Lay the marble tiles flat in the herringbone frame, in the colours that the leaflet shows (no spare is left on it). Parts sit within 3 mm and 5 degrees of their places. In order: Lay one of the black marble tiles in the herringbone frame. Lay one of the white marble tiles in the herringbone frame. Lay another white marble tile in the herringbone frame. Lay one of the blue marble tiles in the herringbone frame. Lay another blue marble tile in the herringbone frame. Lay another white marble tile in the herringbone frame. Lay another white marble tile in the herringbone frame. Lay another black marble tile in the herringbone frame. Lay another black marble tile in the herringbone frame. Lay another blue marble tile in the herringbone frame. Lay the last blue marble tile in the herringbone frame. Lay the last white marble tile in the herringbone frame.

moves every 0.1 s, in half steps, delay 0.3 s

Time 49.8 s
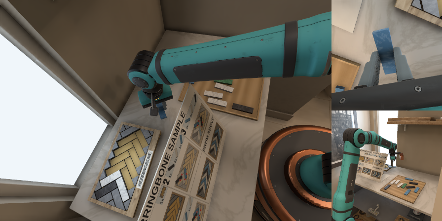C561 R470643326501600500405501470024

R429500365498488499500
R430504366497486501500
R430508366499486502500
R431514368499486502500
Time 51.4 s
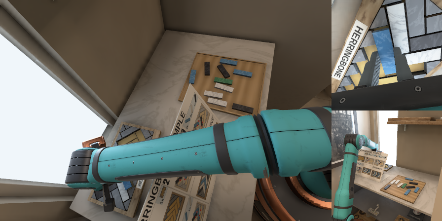C561 R438653268500600500412501452024

hold
hold
R503496504
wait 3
R504496502
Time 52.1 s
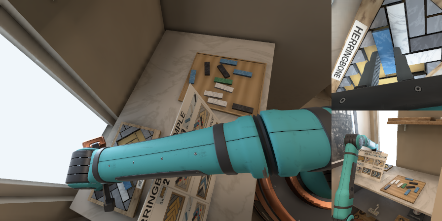C561 R438653268500600500412501452024

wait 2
R502504501
R502512501
R502518501
R502516501
R502510501
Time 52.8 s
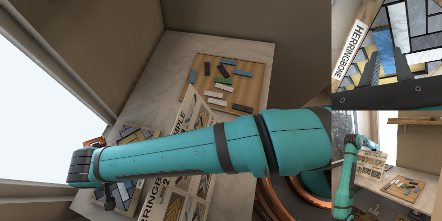C561 R439654268500600500412501452024

hold
hold
hold
R502498501500500500510
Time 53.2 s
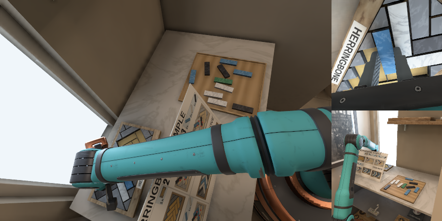C561 R439657268500600500412501452024

R502498501500500500508
hold
hold
hold
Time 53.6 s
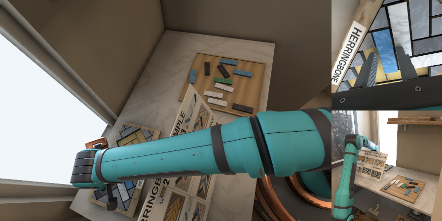C561 R439657268500600500412501452032

hold
R504482505
R508468511499502502500
R519450531499508502500
R535444553499516502500
R552450582500524500500
R565462602500530500500
